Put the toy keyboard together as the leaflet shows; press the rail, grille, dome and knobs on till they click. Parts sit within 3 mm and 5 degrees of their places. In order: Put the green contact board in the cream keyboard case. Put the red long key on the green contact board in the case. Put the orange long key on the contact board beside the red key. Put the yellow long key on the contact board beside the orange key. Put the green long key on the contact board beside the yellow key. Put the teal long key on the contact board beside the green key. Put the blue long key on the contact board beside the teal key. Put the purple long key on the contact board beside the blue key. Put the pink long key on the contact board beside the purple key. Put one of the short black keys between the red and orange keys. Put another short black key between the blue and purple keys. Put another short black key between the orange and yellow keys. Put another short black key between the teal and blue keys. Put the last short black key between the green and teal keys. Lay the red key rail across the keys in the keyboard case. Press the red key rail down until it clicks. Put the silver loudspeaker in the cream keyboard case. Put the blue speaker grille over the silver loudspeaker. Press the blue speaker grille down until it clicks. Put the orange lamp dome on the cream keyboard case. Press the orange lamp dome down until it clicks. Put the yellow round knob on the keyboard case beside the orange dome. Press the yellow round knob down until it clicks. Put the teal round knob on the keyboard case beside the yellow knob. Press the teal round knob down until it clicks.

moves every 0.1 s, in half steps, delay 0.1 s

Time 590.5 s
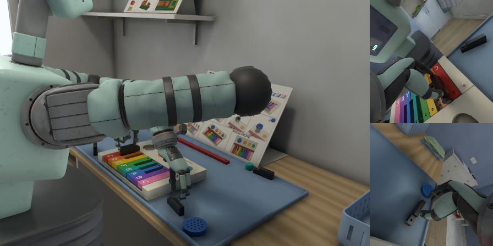C518 R502602421500600500551500414035t513515604i517563605m503563605e531530391 L457601488496600503575501566029t512491604i513435605m505462553e416562536

L497506499
L498504501
hold
hold
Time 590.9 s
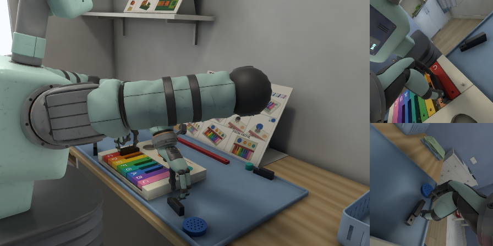C518 R502602421500600500551500414035t513515604i517563605m503563605e531530391 L457603488496600503575501566029t512491604i513435605m505462553e416564535

hold
Rt500499501i500502501
Rt500494501i499508502m500493497
Rt500485501i498517501m501480483
Rt500478499i496522498m501474466
Rt500479498i496519497m501481466
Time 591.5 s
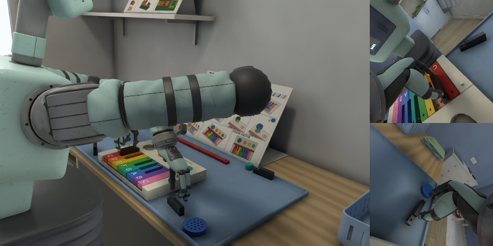C518 R502602421500600500551500414042t513507606i516574607m504550596e531530391 L457603488496600503575501566029t512491604i513435605m505462553e416564535

Ri498511498m500492474
Ri499504499m501498490
Rm501499495
Rm501500497
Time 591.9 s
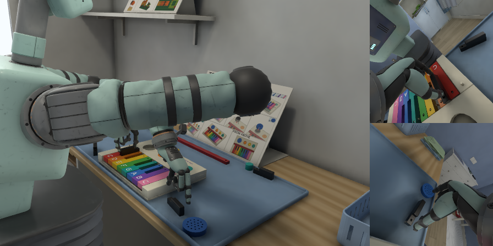C518 R502602421500600500551500414060t513490603i513589604m505536565e531530391 L457603488496600503575501566029t512491604i513435605m505462553e416564535

R497506499t500505501i499490501 L497500499
R498522501t500511501i499489501 L497506499499500498500
R498532501t500512501i500492501 L497508497
R498532501t500506500i500494500 L497508499497500499500
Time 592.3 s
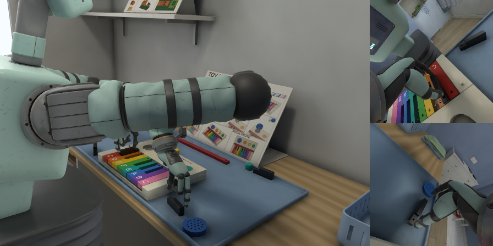C518 R502605421500600500551500414049t513496605i513579605m506536563e531532391 L457604488497600503575500566029t512491604i513435605m505462553e416565535

R498522501t500504500i500494500 L497506499t501491500i501509499
Rt500505500i500495500 L497502499499500498500t500499500i500501500
Rt500506500i500495500 Lt500501500i500499500
Ri500495500 Lt500501500i500498500
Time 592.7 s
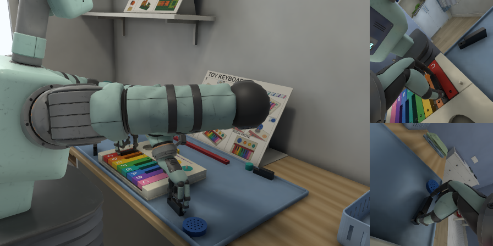C518 R502610421500600500551500414040t513502604i513574605m506536562e532537392 L457605488498600502575501566031t512492604i513435605m505462553e415566535

R497498499t500504500i500495500 L499498498t500502500i500498500
Rt500503500i500495500 Lt500503500i500497500
Rt500503500i500495500 Lt500504500i500493500m500501503
Rt500504500i500495500 Lt500501500i500493500m500500505
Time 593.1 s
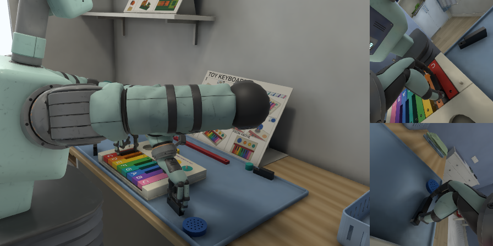C518 R502610421500600500551500414032t513508604i513568605m506536562e532537392 L457605488498600502575500566035t512495604i513432605m505462553e415566535

Rt500501500i500499500 Lt500499500i500494500m500500505
Rt500507500i500494500m500500499 Lt501498500i500499500m500500505
Rt501513499i501487498m500500497 Li500501500m500501504
Rt501517498i502483497 Lm500501504
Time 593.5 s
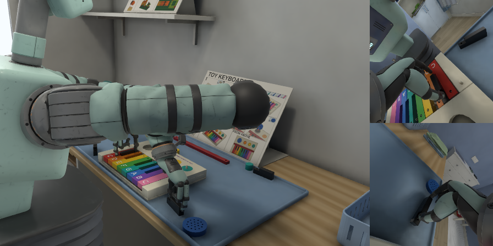C518 R502610421500600500551500414031t513508605i513567605m506536562e532537392 L457605488498600502575500566038t512495604i513426606m505462558e415566535

R497484499i502484497m500500497 L497492499
R497462499t501518498i502483497m500500497 L497486499i500501500
R496440506505506502500 L497472499
R491426516513518508500m500500497 L497456499
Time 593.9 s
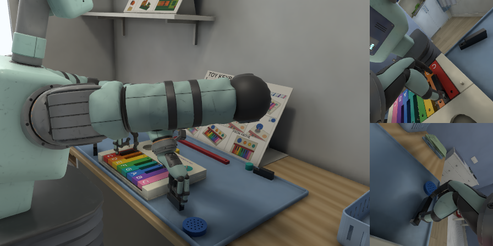C518 R502604421500600501550501413028t513510605i513565605m506536558e532534392 L457603488498600502575500566036t513494604i513427606m505463562e415566535

R484432527525534512500t501518497 L494442508506492494500
R476458540539548514500 L488430521516478484500
R469480551542560511500m500500497 L480438534528464476500e449462530
R462488557538566506500 L476464548537452473500
